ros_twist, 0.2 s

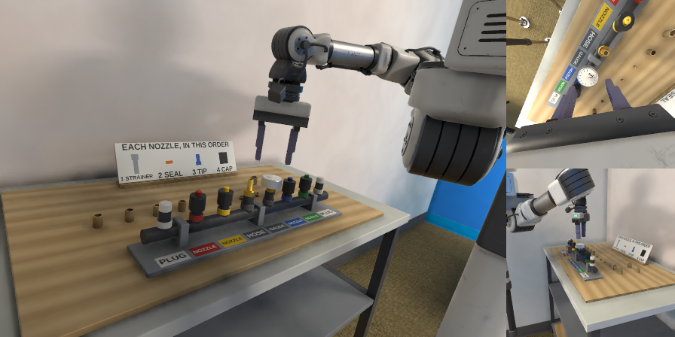R 528 71 169, 1 0 -100, 63 78 0, 54. Base. Camera 76 496 312, 74 -61 -28, -60 -79 14

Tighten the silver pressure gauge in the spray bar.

twist: {linear: {x: 0.058, y: 0.001, z: 0.147}, angular: {x: 0.01, y: 0.03, z: -0.16}}
gripper: {position: 0.054}
cmd_vel: {linear: {x: 0.000, y: 0.000}, angular: {z: 0.00}}
